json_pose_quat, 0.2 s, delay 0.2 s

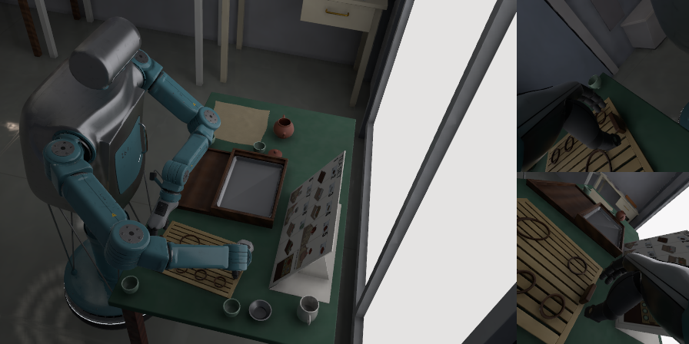R 570 -220 62, 0 0 -100, 15 99 0, 60, tips 16 10 125, 21 84 126, 4 84 125. L 292 -170 61, 0 0 -100, 15 99 0, 60, tips 15 -10 124, 21 -84 125, 4 -84 125. Base. Camera 687 -1013 1280, -8 70 -71, 98 19 8
{"right": {"position": [0.570, -0.220, 0.062], "rotation": [0.000, 0.077, 0.997, 0.000], "gripper": 0.060, "thumb": [0.016, 0.010, 0.125], "index": [0.021, 0.084, 0.126], "middle": [0.004, 0.084, 0.125]}, "left": {"position": [0.292, -0.170, 0.061], "rotation": [0.000, 0.077, 0.997, -0.001], "gripper": 0.060, "thumb": [0.015, -0.010, 0.124], "index": [0.021, -0.084, 0.125], "middle": [0.004, -0.084, 0.125]}, "base": [0.000, 0.000, 0.000]}

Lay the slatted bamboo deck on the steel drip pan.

{"right": {"position": [0.570, -0.220, 0.034], "rotation": [0.000, 0.081, 0.997, 0.000], "thumb": [0.016, 0.009, 0.125], "middle": [0.004, 0.085, 0.125]}, "left": {"position": [0.292, -0.169, 0.034], "rotation": [0.000, 0.081, 0.997, -0.001], "index": [0.022, -0.084, 0.125], "middle": [0.004, -0.085, 0.125]}}
